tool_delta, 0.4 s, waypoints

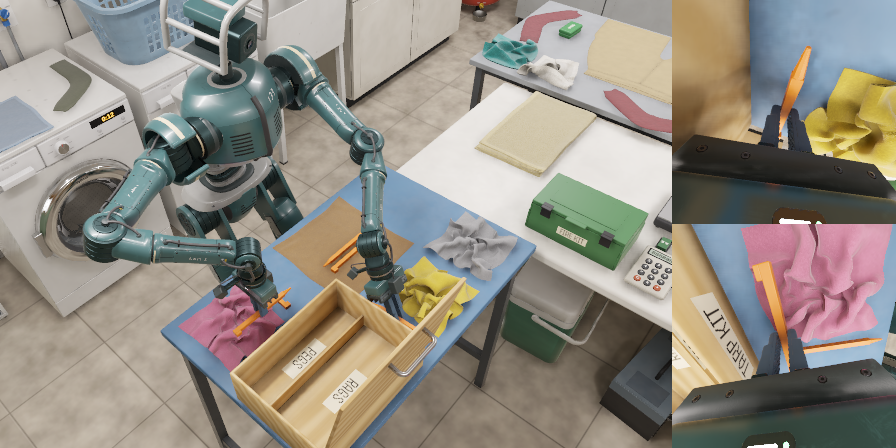R -231 1191 872, 1 100 1, -72 0 69, 12. L 112 1252 887, 30 86 -41, 63 14 76, 12. Base. Camera 2084, -3 72 70, 100 4 0

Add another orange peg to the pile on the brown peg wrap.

R500500500500500500496 L489517451504500509496 B500500500
